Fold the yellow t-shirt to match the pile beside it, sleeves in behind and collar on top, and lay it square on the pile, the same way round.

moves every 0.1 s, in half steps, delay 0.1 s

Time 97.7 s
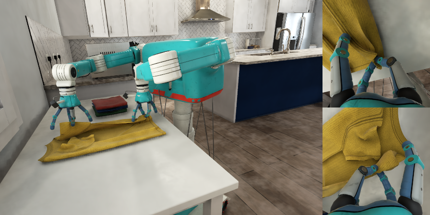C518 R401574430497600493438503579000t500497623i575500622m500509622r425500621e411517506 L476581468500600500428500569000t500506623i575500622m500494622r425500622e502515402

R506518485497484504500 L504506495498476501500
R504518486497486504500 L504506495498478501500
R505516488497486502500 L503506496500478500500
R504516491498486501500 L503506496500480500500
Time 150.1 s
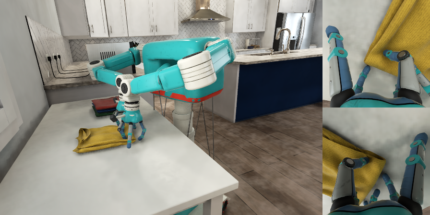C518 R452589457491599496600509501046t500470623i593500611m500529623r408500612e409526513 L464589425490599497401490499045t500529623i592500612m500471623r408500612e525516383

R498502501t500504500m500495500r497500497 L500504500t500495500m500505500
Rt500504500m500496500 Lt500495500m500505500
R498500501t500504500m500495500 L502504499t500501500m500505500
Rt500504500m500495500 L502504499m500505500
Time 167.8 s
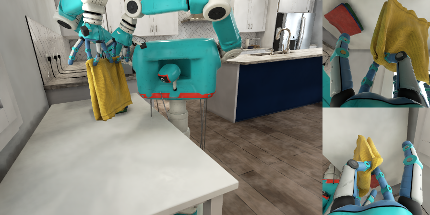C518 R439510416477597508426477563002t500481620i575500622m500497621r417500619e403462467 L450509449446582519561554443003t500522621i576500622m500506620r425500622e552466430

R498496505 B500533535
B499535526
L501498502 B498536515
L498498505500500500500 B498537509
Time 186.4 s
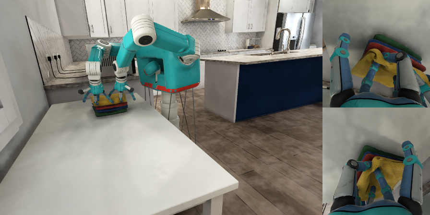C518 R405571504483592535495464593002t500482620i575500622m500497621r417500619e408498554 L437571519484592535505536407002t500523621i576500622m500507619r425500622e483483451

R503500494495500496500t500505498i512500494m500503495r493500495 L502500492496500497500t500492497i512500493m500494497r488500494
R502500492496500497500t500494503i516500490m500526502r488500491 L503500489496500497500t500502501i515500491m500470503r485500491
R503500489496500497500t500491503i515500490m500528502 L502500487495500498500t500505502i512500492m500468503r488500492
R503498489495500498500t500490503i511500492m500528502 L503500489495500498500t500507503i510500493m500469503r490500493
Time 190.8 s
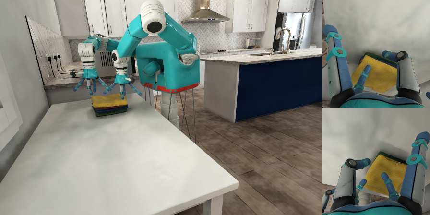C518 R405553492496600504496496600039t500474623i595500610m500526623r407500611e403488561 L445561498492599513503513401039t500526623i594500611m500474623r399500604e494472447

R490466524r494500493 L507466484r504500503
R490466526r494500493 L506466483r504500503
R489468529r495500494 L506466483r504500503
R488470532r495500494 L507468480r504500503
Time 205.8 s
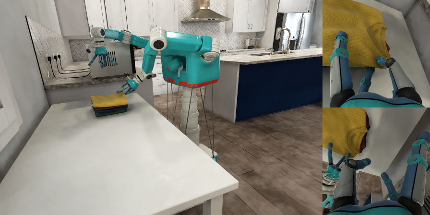C518 R398528575498600506502494600039t500474623i595500609m500526623r406500610e432478637 L430572557418558496444424533001t500508625i580500620m500494627r418500619e497489513

L497492504r500500499
L497492506r502500501e500494512
L496494509i499500500r504500502
L495496507r505500502
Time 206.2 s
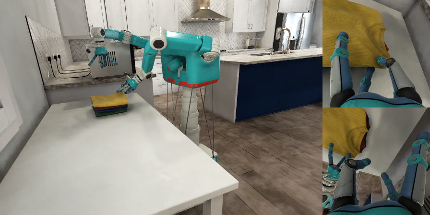C518 R398528574498600506502494600039t500474623i595500609m500526623r406500610e432478637 L430571558418558496444424533001t500508625i579500621m500494627r419500619e497488515

L495496507i499500500
L497498506i497500501r503500501
L497498506e499510494
L497496504e498514492
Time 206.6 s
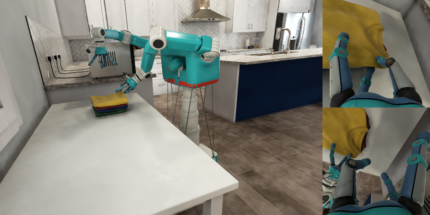C518 R398528574498600506502494600039t500474623i595500609m500526623r406500610e432478637 L428570559418558496444424533001t500508625i577500621m500494627r424500621e497488516

hold
hold
hold
hold
hold
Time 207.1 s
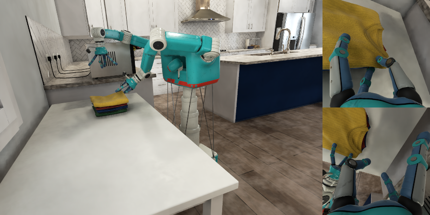C518 R398528575498600506502494600039t500474623i595500609m500526623r406500610e432478637 L428570560418558496445424533001t500508625i575500622m500494627r424500621e497490515

hold
hold
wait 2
L498498501
L497498502
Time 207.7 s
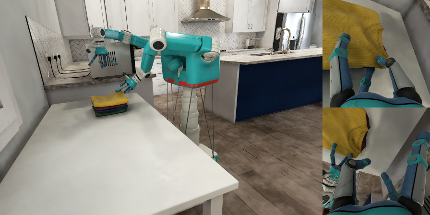C518 R398528575498600506502494600039t500474623i595500609m500526623r406500610e432478637 L428570560418557496445424533001t500508625i575500622m500494627r424500621e497490515

L497498502
L497498504
L497498502
L497498502
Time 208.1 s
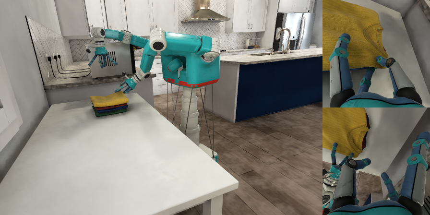C518 R398528574498600506502494600039t500474623i595500609m500526623r406500610e432478637 L427571560418558496445424533001t500508625i575500622m500494627r424500621e497490515

L497496502
L497496502
hold
L501498502
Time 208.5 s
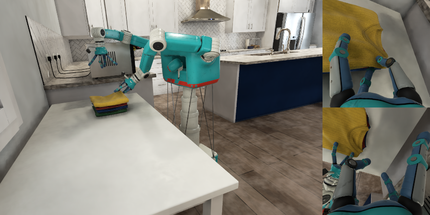C518 R398528575498600506502494600039t500474623i595500609m500526623r406500610e432478637 L425570560418557496445424533001t500508625i575500622m500494627r424500621e497491516

L501498502
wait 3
Lt500465470m500547450
L501498502t500476481i506500498m500536468r495500498
Lt500499494i512500494m500511488r486500492
Lt500517498i515500491m500483496r484500490
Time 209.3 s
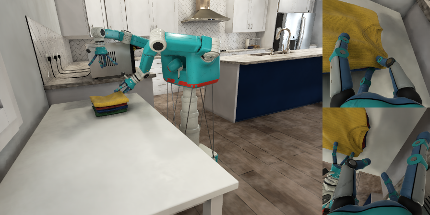C518 R398528574498600506502494600039t500474623i595500609m500526623r406500610e432478637 L425571560418558496445424533001t500508624i579500621m500493626r421500620e497491516

Lt500519499i512500492m500478497r485500490
Lt500520501i509500493m500475499
Lt500508501i507500494m500487501r495500496
Lt500501501m500496501
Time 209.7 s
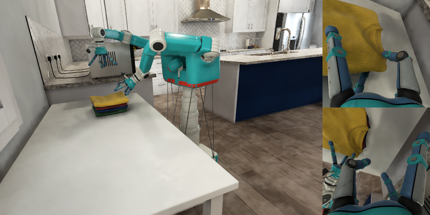C518 R398528575498600506502494600039t500474623i595500609m500526623r406500610e432478637 L425571561418557496445424533041t500528623i593500611m500474622r405500610e497491516

Lt500498500m500500501
L500498500t500498500i503500497
Lm500500501
L498498501m500500501
L497496502i503500497
L497496502
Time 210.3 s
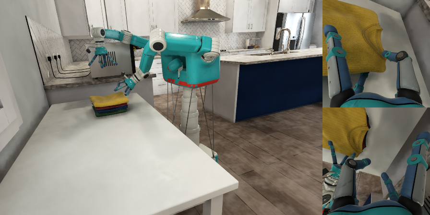C518 R398528575498600506502494600039t500474623i595500609m500526623r406500610e432478637 L425571561418557496445424533039t500527623i594500611m500474623r404500609e497491516

L497496504e500506496
L500496504e500506496
L503496505m500499500e499506498
L506494506
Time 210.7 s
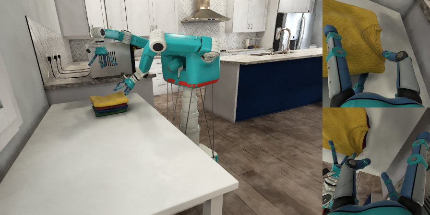C518 R398528574498600506502494600039t500474623i595500609m500526623r406500610e432478637 L424570561418558496444424533039t500527623i594500611m500474623r404500609e497492516

L508494507
L510494506
L510494506
L511494508
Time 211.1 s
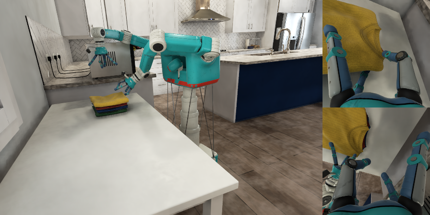C518 R398528574498600506502494600039t500474623i595500609m500526623r406500610e432478637 L426570562418557496445424533040t500527623i594500611m500473623r404500609e497492516

L513496507
L514496508
L513494507
L516496507
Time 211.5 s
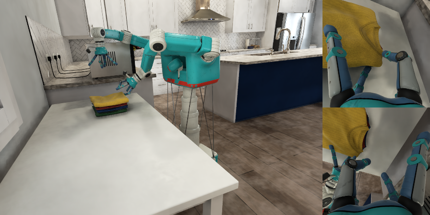C518 R398528575498600506502494600039t500474623i595500609m500526623r406500610e432478637 L428569563418557496445424533040t500527623i594500611m500473623r404500609e497491516

L519496505
L518496504
L516496505e500496504
L515498506e501492506
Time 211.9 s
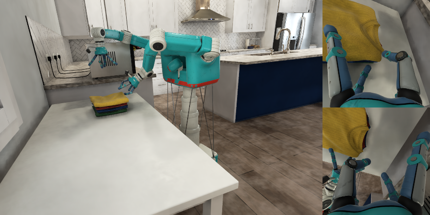C518 R398528575498600506502494600039t500474623i595500609m500526623r406500610e432478637 L431569565418557496445424533040t500527623i594500611m500473623r404500609e497491516

L516498505
L516498505
L514496504
L512498505
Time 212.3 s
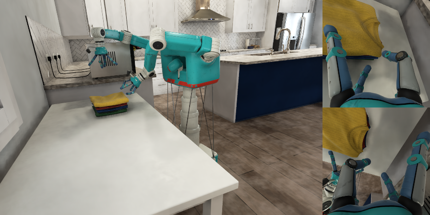C518 R398528574498600506502494600039t500474623i595500609m500526623r406500610e432478637 L435569565418557496445424533040t500527623i594500611m500473623r404500609e497490517

L509496504
hold
hold
hold
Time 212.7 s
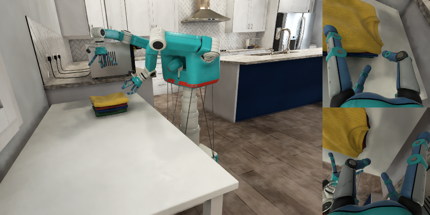C518 R398527575498600506502494600039t500474623i595500609m500526623r406500610e432478637 L436569566418557496445424533040t500527623i594500611m500473623r404500609e497489517

R503496501t500492500m500508500 L506492499t500508500m500492500
R505494502t500484500m500516500 L510486497502498499500t500516500m500484500
R505492502t500477500m500523500 L514482497503498496500t500523500m500477500
R506490503t500474500m500527500 L516482496503498496500t500526500m500474500
R506490503t500475499m500527499 L516480496501496497500t500522499m500474499
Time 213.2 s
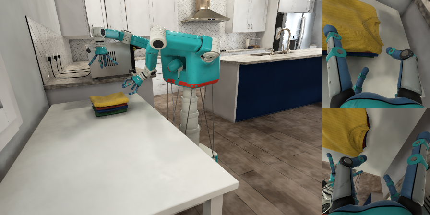C518 R398527575498600506502494600067t500459624i595500609m500539624r406500610e432478637 L438567565419559496443424532068t500542624i594500611m500460624r404500609e498487515

R506492503t500483499 L517478493503496496500t500516499
R508492502 L518478492503496496500
R507490501 L521476488502496495500
R506488503m500501500 L522474486503496494500e511474487
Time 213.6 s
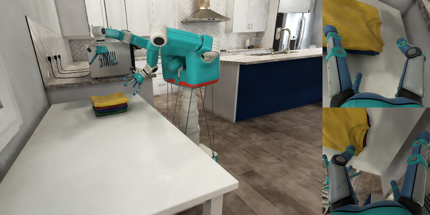C518 R399526575498600506502494600117t500435623i595500609m500565623r406500610e432477638 L441563564421561495441425529116t500565623i594500610m500435623r404500609e499484513

R506488503 L522474486504496495500e513470486
R508490502 L523474483503496496500
R508490502 L523474480503496494500
R508488502 L524474477503496494500
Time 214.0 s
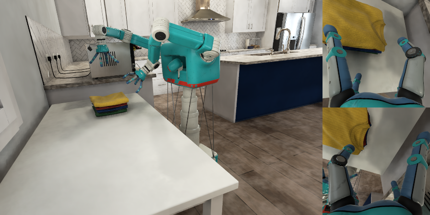C518 R400524575498600506502494600119t500434623i595500609m500566623r406500610e433476638 L446558560423564494437427525118t500566623i594500610m500434623r404500609e502478509

R509488504 L523474476503494494500
R507488505 L524474473503494494500
R507488505 L525472470503496494500
R508490502 L528472468503496494500e527470471
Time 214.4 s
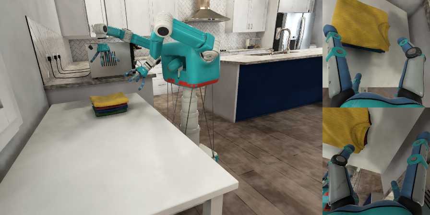C518 R402522576498600505502495600119t500434623i595500609m500566623r406500610e433475639 L451553555427568493432429521118t500566623i594500610m500434623r404500609e506472503

R508490502 L528474468503494494500e528470473
R509488504 L529476466503494494500e530476467
R509488504 L528474464503494494500e532478464
R508488502 L527474462503494494500e535478464
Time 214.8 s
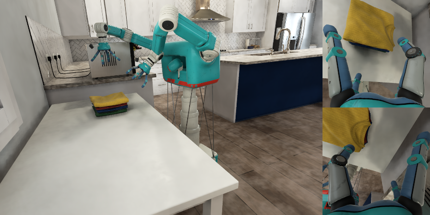C518 R403520577498600506502494600119t500434623i595500609m500566623r406500610e433474640 L457548547430571492428432516118t500566623i594500610m500434623r404500609e512466496

R508490502 L528476464503496494500e538480465
R506490503 L528478464504496495500e539480467
R506490503 L527480462504496495500
R506490503 L524480461502496495500
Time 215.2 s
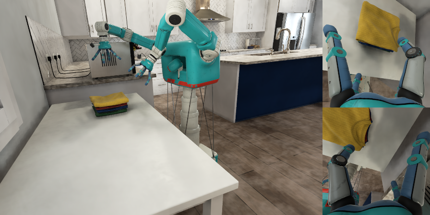C518 R404519577498600506502494600119t500434623i595500609m500566623r406500610e434473641 L463543539434574492425435512118t500566623i594500610m500434623r404500609e521462488

R506492503 L523480464502496495500
R505492502 L523482467502496495500
R505492502 L521484468503496496500
R505492502 L518486471503496496500e534490479
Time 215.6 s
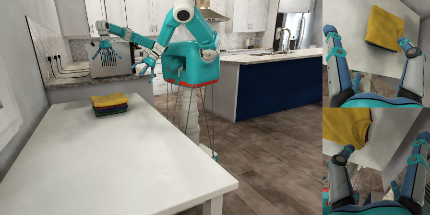C518 R405517577498600505502495600119t500434623i595500609m500566623r406500610e434472642 L468540531437577491422438508118t500566623i594500610m500434623r404500609e529459481

R505492502 L516488475503496496500e531490485
R504494503 L510490485
hold
hold
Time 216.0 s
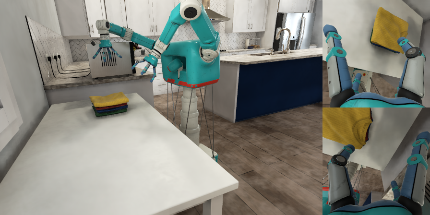C518 R406516577498600506502495600119t500434623i595500609m500566623r406500610e434472642 L471538526439579491421439505118t500566623i594500610m500434623r404500609e536458477

hold
hold
hold
hold
